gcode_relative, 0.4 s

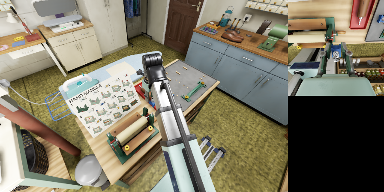R 299 529 266, 0 0 -100, 100 2 0, 30. Base. Head 50 50. Camera 4 229 778, 41 49 -77, 77 -64 0

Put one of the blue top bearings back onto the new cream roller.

G91 G1 X-109.8 Y-1.5 Z0.2 A0.0 B0.0 C0.0 S9.4
